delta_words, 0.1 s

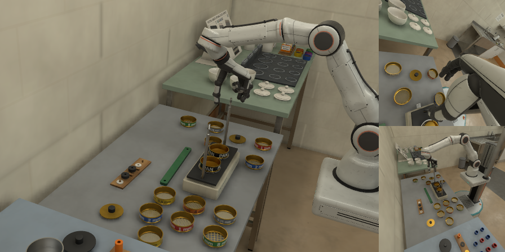R 231 677 1619, 1 100 -1, 88 0 47, 96, tips 22 7 177, 34 125 178, 9 125 178, -14 57 94, -31 57 83. Base. Camera 1688, 4 45 89, 100 -9 0

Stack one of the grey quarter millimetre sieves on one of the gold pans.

R left 2 down 13 away 59 tipaway 1 ccw 1t500500500i500500500m500500500r500500500l501499501 B500500500
